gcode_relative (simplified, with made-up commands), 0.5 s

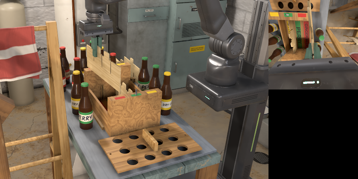R 678 18 325, 0 0 -100, 99 11 0, 3. Base. Camera 1049 1099 741, -39 -81 -44, -90 43 3

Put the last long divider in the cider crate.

G91 G1 X-65.4 Y-87.6 Z-18.6 A0.0 B-0.3 C4.3 S0.5
